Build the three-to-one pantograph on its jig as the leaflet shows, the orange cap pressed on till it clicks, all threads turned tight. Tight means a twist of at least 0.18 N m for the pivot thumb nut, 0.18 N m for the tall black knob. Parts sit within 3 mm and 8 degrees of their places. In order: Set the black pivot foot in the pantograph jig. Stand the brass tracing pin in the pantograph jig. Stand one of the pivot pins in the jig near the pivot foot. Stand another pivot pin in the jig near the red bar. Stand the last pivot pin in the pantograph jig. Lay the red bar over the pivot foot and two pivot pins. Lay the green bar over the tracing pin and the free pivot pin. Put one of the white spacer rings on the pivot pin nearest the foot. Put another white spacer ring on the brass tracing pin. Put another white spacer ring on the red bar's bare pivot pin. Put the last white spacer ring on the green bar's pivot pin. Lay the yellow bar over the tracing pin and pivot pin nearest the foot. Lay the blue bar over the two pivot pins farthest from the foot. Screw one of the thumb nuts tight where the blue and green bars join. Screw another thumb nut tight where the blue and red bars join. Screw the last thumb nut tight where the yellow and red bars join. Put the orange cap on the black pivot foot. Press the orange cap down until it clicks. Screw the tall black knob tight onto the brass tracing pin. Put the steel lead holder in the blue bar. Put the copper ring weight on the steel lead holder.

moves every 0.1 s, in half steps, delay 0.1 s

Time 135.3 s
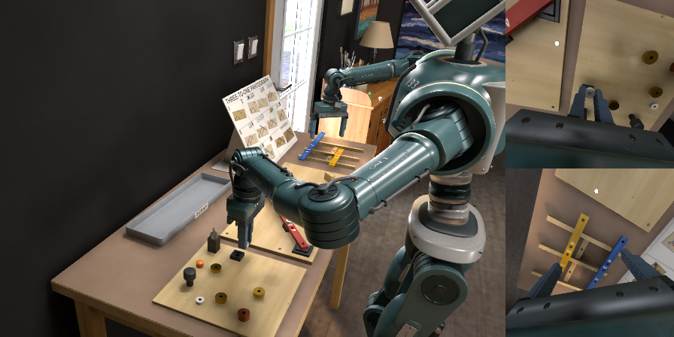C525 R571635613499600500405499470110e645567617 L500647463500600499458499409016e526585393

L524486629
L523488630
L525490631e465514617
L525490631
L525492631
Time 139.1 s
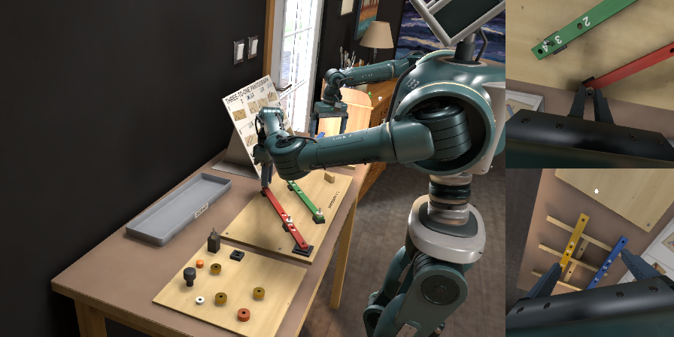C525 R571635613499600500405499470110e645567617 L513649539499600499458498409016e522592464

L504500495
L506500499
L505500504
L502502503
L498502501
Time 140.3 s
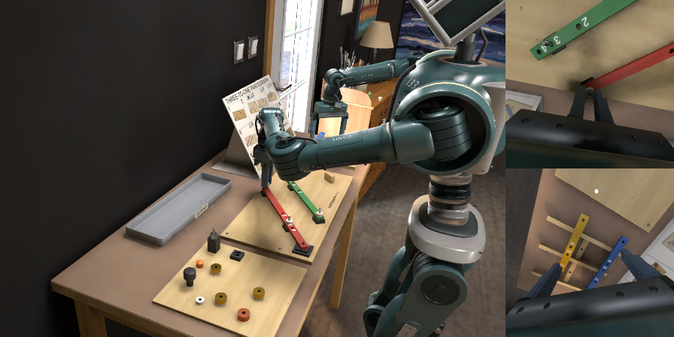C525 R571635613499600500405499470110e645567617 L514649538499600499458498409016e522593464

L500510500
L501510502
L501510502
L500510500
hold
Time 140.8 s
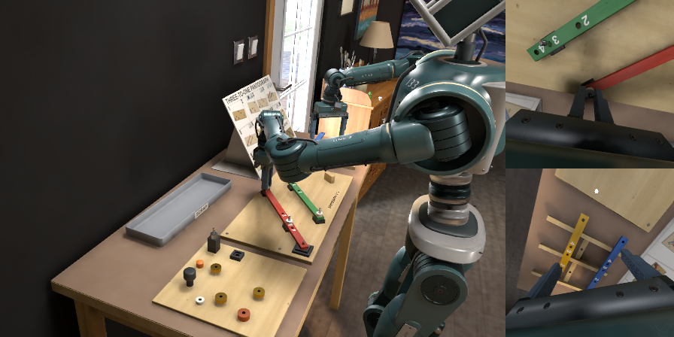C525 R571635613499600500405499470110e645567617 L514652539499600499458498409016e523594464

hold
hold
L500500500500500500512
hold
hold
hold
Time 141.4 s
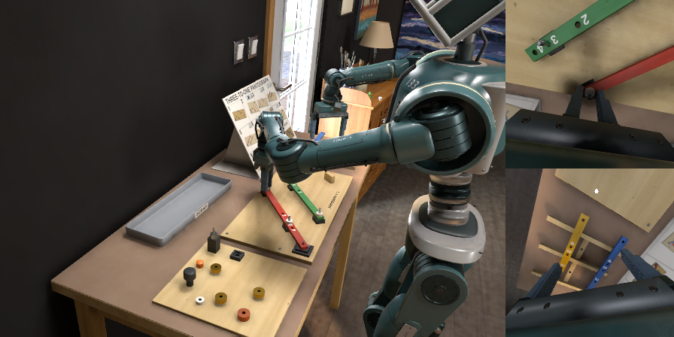C525 R571635613499600500405499470110e645567617 L514652539499600499458499409028e523594464

L499488498
L499466498
L492448476
L482440441
L470446408
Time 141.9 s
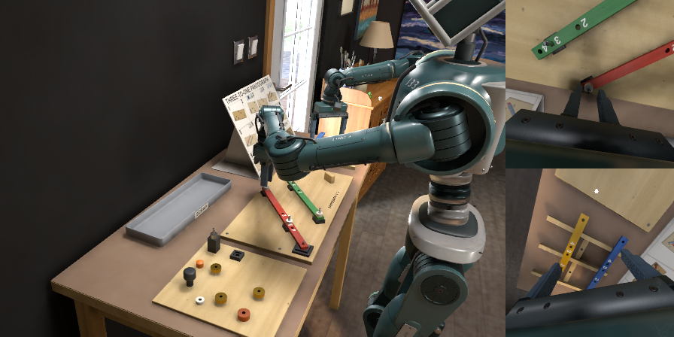C525 R571635613499600500405499470110e645567617 L513645535499600499458499409028e519591458

L463456389e469482394
L461470381e477482385
L460476376
L461484374
L458488373
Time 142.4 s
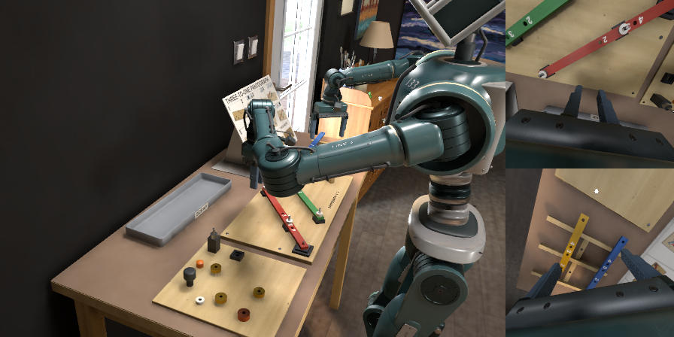C525 R571635613499600500405499470110e645567617 L503635505499600499458499409028e515587428

L459492375
L460494376
L459496375e531476398
L458498373e535472405
L459502375e540474413
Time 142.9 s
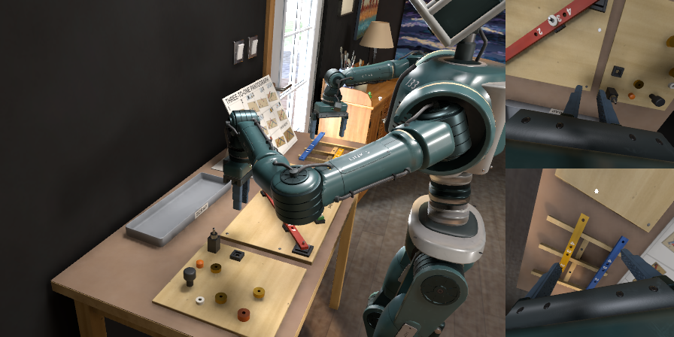C525 R571635613499600500405499470110e645567617 L492633472500600499458499409028e522582400

L459506375e544476420
L457510376
L459516375
L458522377
L462530382
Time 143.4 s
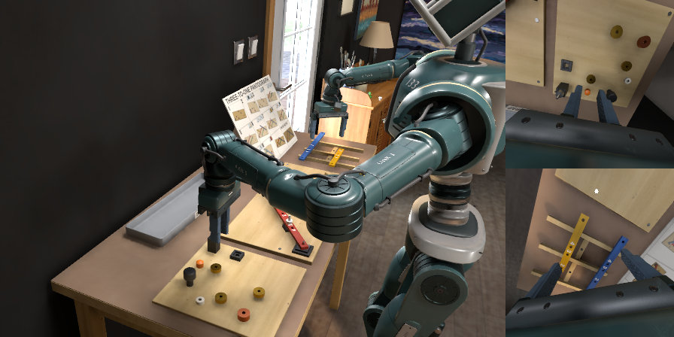C525 R571635613499600500405499470110e645567617 L482636438501600499458500409028e533577382

L467542403
L478556431
L488558462
L496548486
L499530498
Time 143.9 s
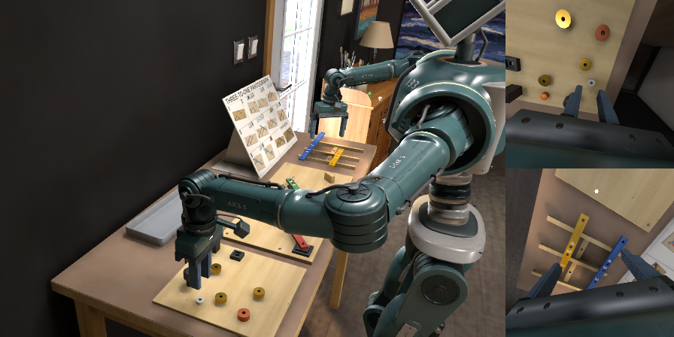C525 R571635613499600500405499470110e645567617 L476647420501600499458500409028e537578379

L500514500
hold
hold
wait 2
L501512502500498500500
L501524502
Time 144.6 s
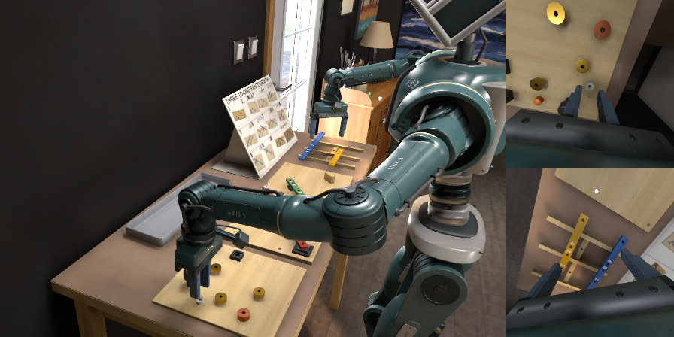C525 R571635613499600500405499470110e645567617 L475652419501600499458499409028e536579380

L500530500
L500530500
L500522500
L500514500500500500472
hold
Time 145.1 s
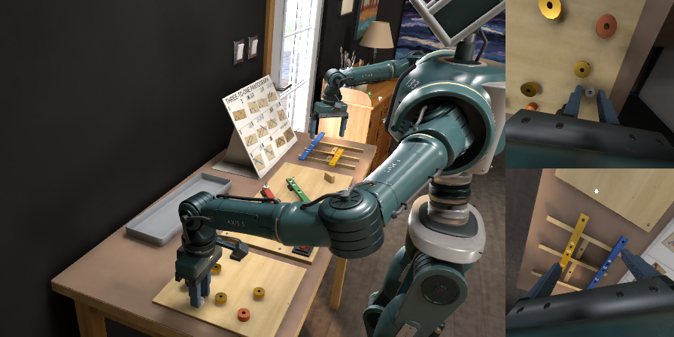C525 R571635613499600500405499470110e645567617 L476658420501600499459500409028e536581381

hold
hold
hold
hold
L505486511
L513470528
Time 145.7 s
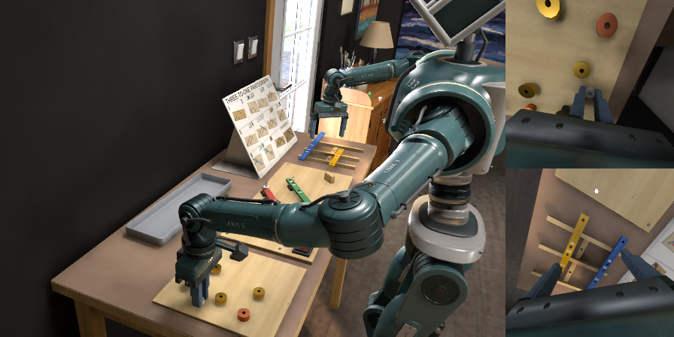C525 R571635613499600500405499470110e645567617 L476658420501600499459500409016e536581381

L526462557
L539466582e489494509
L548472602e481500519
L553476611
L554482612
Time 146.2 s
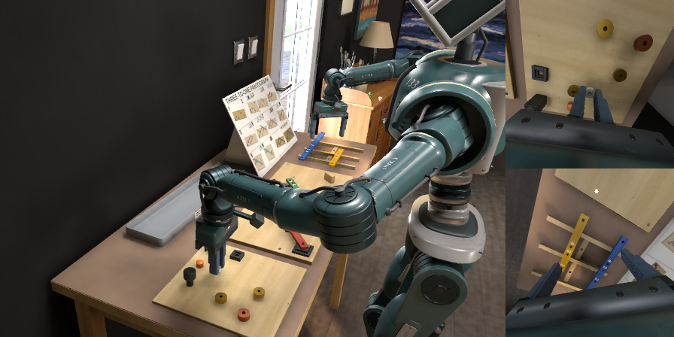C525 R571635613499600500405500470110e645567617 L486649442500600499459499409016e532581384

L552484614
L552486614
L553486615
L553488615e462522576
L553490615e463518584
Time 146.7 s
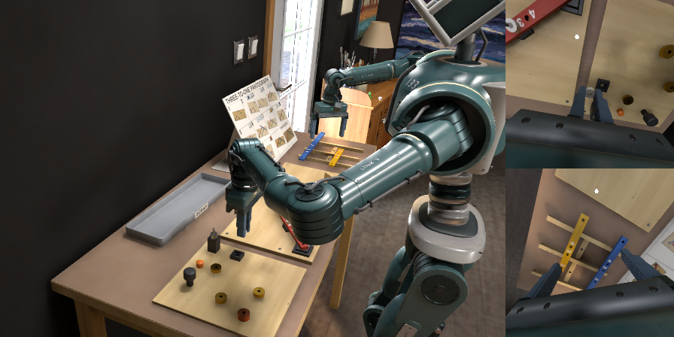C525 R571635613499600500405500470110e645567617 L500645472500600499459499409016e523588401

L554492612
L555492614
L553494615
L552494614
L554494612
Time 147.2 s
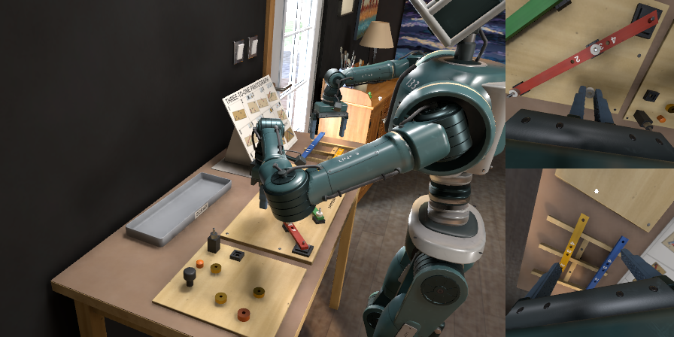C525 R571635613499600500405499470110e645567617 L514643502499600498459498409016e517593427

L553496615
L553498615e510502614
L553498615e517496614
L551498612
L550502606
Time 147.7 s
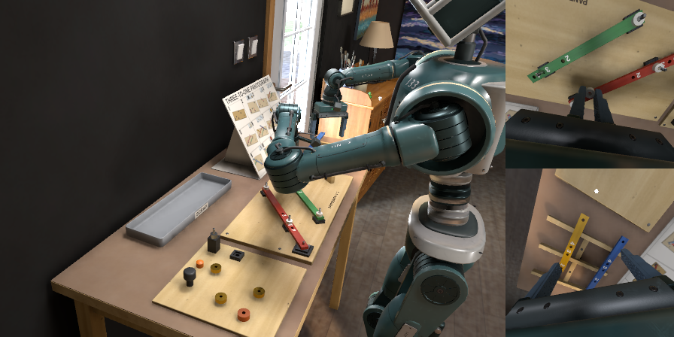C525 R571635613499600500405500470110e645567617 L528643532499600498459498409016e520594458

L543504591
L537506574
L523510547
L511514526
L504512510
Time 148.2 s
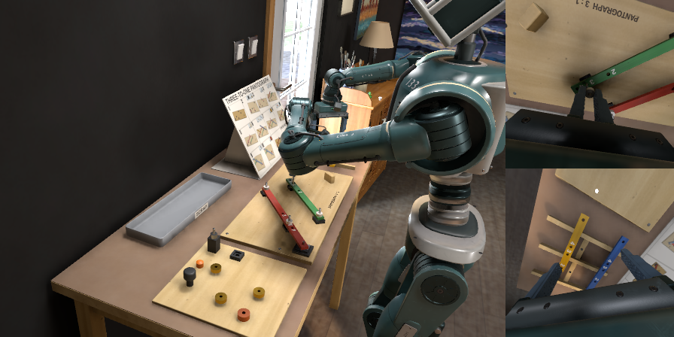C525 R571635613499600500405499470110e645567617 L536644549498600499459498409016e528593474

L502504503
hold
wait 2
L499502498
L500508500
L500512500
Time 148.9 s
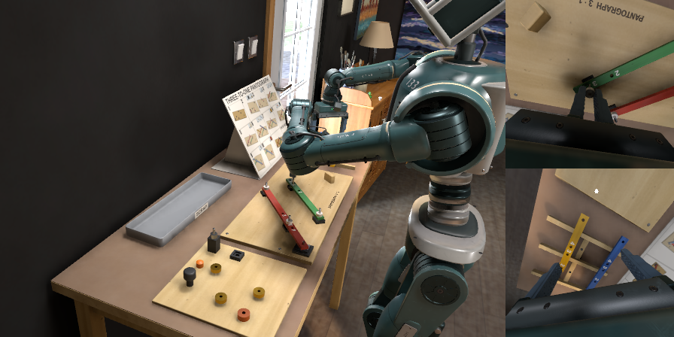C525 R571635613499600500405499470110e645567617 L536645550499600499459499409016e529594475

L500512500
L500510500
L500510500
L500512500
L500512500
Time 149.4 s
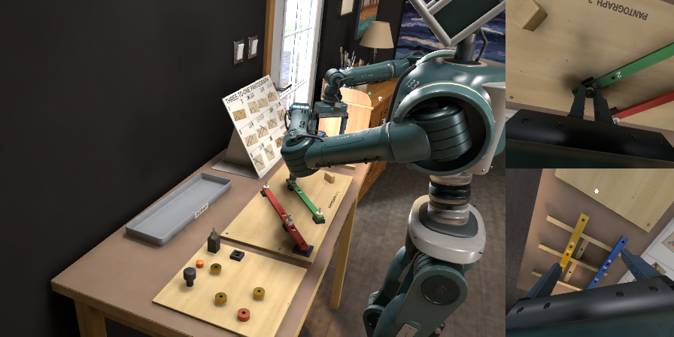C525 R571635613499600500405499470110e645567617 L536649550499600499459499409016e529596475

L500500500
hold
hold
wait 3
L499500503
L499502506502500499500
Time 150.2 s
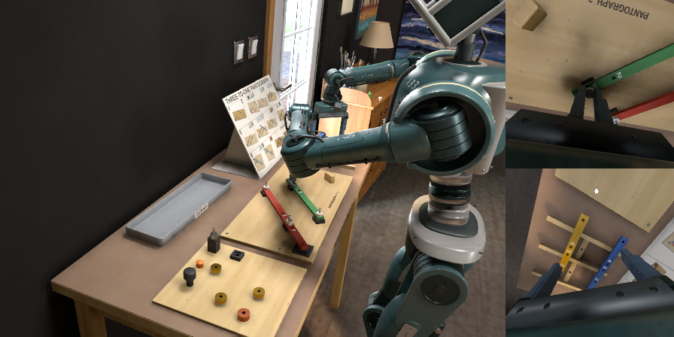C525 R571635613499600500405499470110e645567617 L536649550499600499459499409016e529596475

L497502502
L498500497
L501500494
L504500495
L504502500
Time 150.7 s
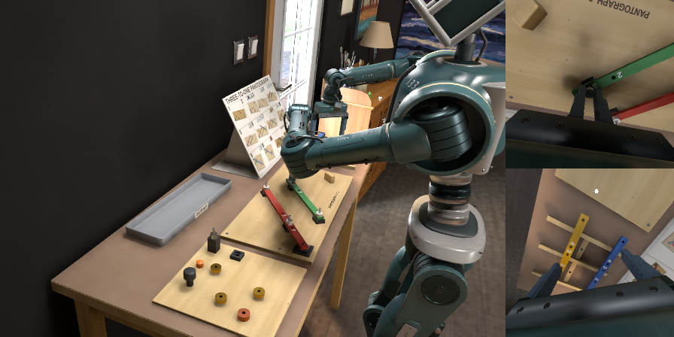C525 R571635613499600500405499470110e645567617 L536649549499600500459500409016e529596474

L505500504
L501500506
L496500505
L496500500
L499500498
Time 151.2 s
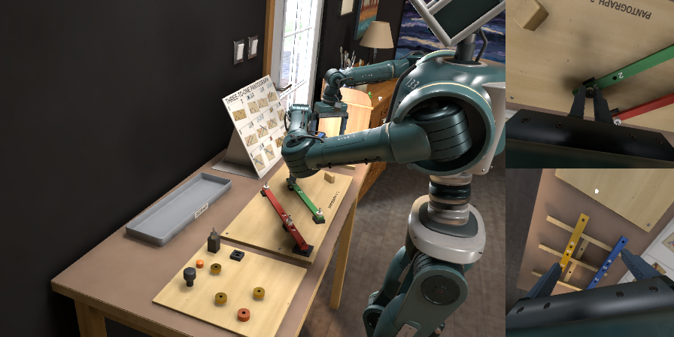C525 R571635613499600500405499470110e645567617 L536649550499600500459500409016e530596475

L501500497
hold
hold
hold
L500504500
L500508500
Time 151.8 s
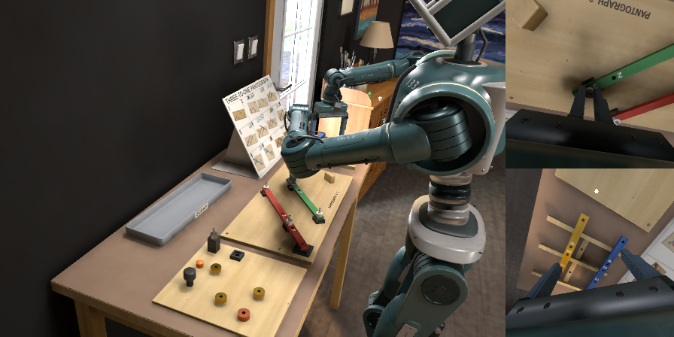C525 R571635613499600500405499470110e645567617 L536649550499600500459500409016e530596475

L500510500
L500510500
L500510500
L500510500
hold
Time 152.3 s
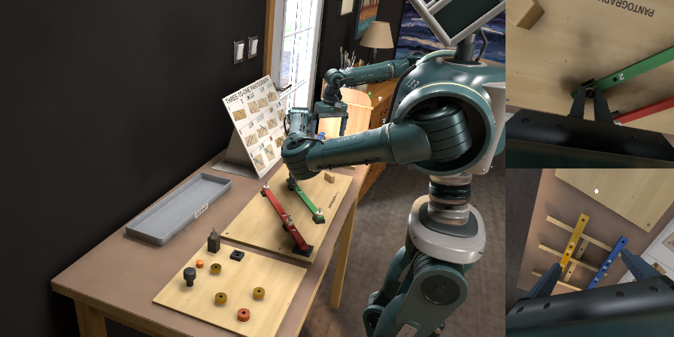C525 R571635613499600500405499470110e645567617 L536652550499600500459500409016e530597475

hold
hold
R511504498500522500460 L500500500500500500512
R523508495500546500460 L500496500
R533518493500564500460 L501478497
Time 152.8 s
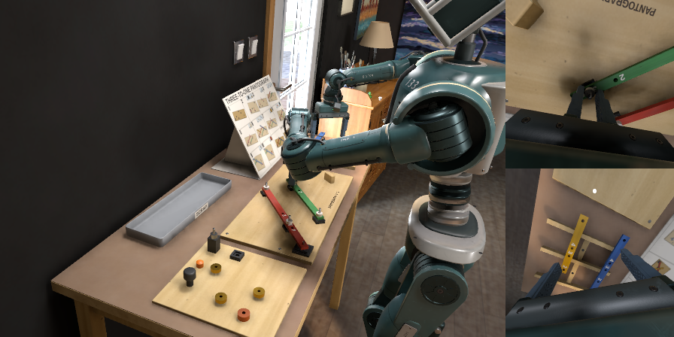C525 R573636613500600500401500486100e647567617 L536652550499600500459500409028e530597475

R540526492500572500460 L496456490
R540530492500570500460 L484440460
R533528493500560500460 L474434429
R518524496500536500463 L464442402e450484409
R506520499 L460454388
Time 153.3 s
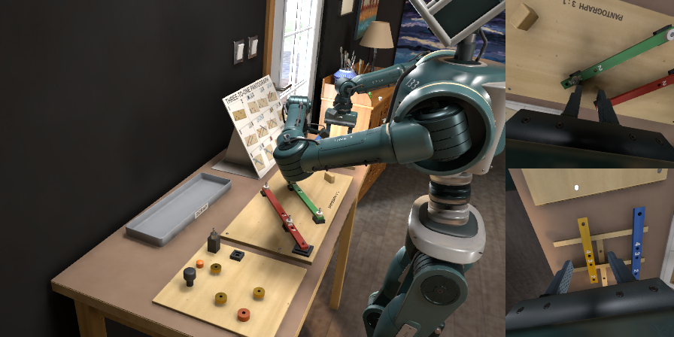C525 R582643611500600501408499539055e654566616 L531638537499600500459500409028e522594462

R500514500 L457464378e458482385
L456470377e464468379
L457476376e476468376
L457480376e491476376
L456484374e504482375
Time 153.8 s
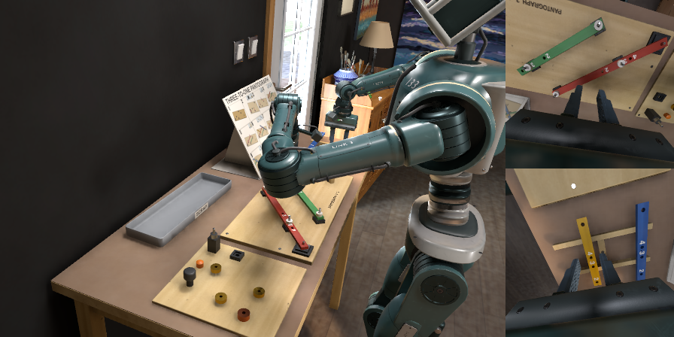C525 R582644611500600501408500539036e653567616 L521631508499600500459500409028e515588437

L456488374e516480374
L456490374
L457492376
L456496377
L456500377
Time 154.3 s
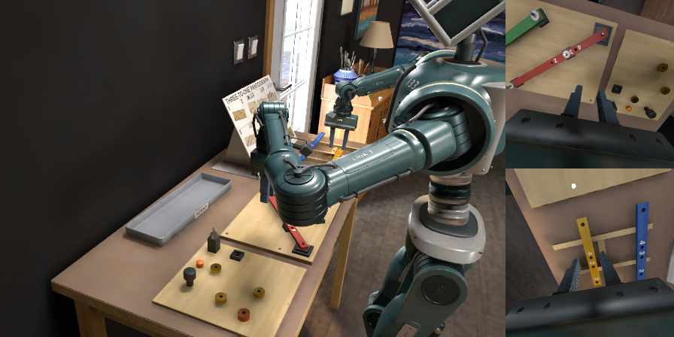C525 R582644611500600500408500539036e653567616 L509628472500600500459500409028e522582398

L456502377
L457504376
L457510378498500501500
L458516385
L465526404
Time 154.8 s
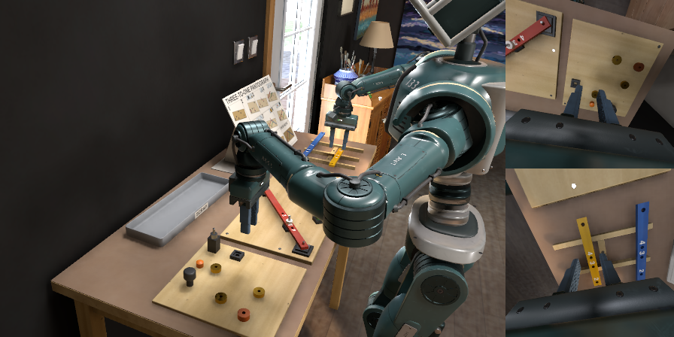C525 R582644611500600500408500539036e653567616 L498630440501600500459500409028e538574377

L474532424
R500500500 L485534457
L494532483
L499520498
hold
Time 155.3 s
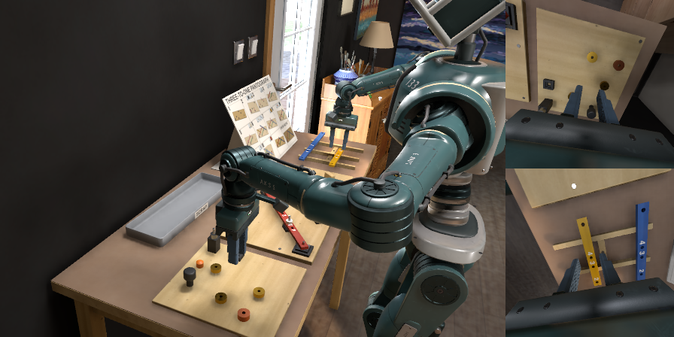C525 R582644611500600501408500539036e653567616 L494638429501600500459500409028e543572373

hold
L500500500
R500502500
R500512500
R500522500500502500500
R501532502
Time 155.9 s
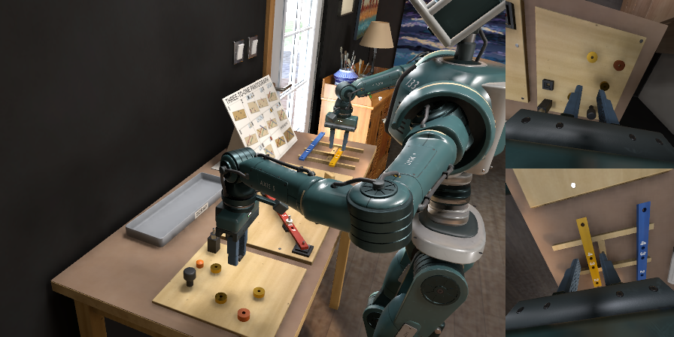C525 R582647611500600501408500539036e653567616 L494638429501600500459500409028e543572373

R501538502
R500538500
R499532498
R500522500
R500514500500500500464
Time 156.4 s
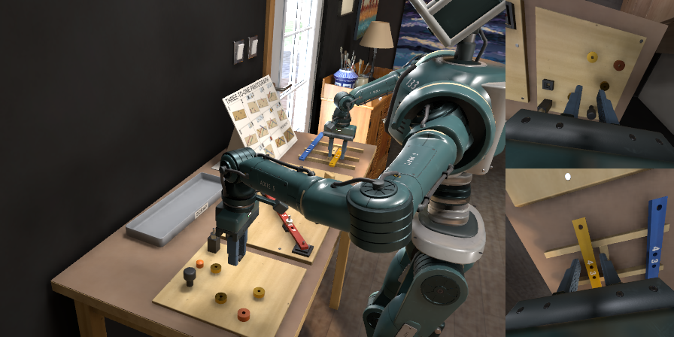C525 R582655611500600501408500540036e650569616 L494638429501600500459500409028e543572373

R500508500
hold
hold
hold
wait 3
R497486492500496500500
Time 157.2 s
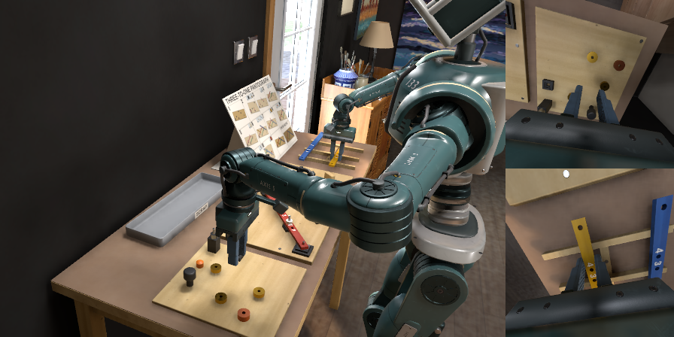C525 R582656611500600501408500540019e650570616 L494638429501600500459500409028e543572373

R492472479500492500500
R482468457500482500500
R473470434500470500500
R466474415500456500500
R462478406500444500500e443512507
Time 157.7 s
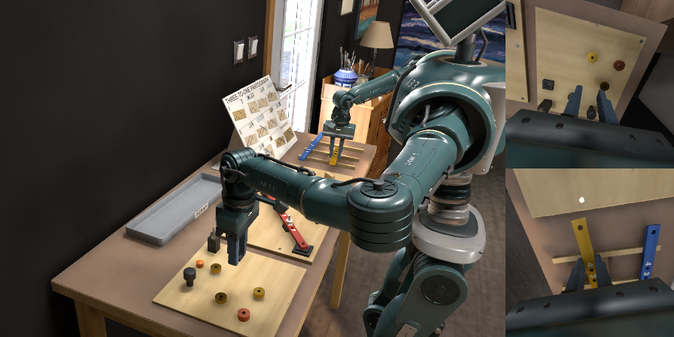C525 R578649600500600501403500524019e645571617 L494638429501600500459500409028e543572373

R460482398500436500500e429512507
R458484396500434500500e417516503
R457486395499434498500e404518497
R457488395499434498500
R457488395498432501500
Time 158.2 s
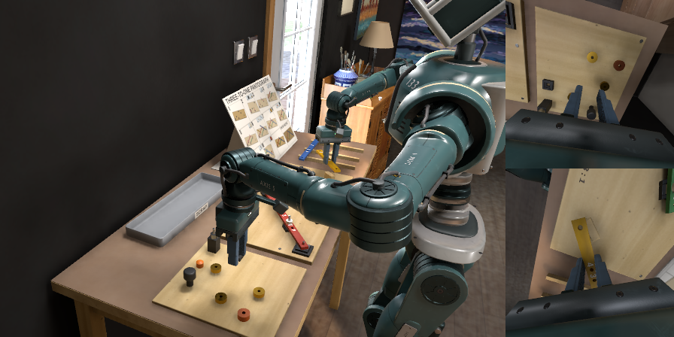C525 R567645573500600501406500466019e622575617 L494638429501600499459500409028e543572373

R459490393498432501500
R459492393500432500500
R456492393500432500500
R457492395500434500500e389502444
R457494395498434501500
